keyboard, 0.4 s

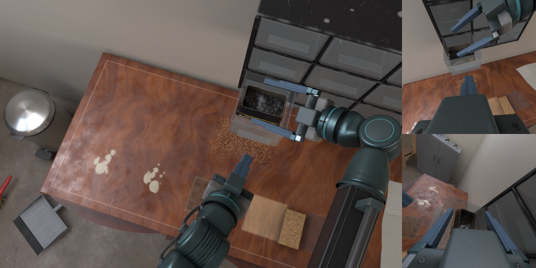R 136 675 276, -71 51 49, 28 -44 85, 76. L 96 699 153, 39 61 69, 87 0 -49, 0. Camera 1131, 0 96 29, 100 0 0

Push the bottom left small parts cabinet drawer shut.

R> d21 r28 s44 k4 q4 j11
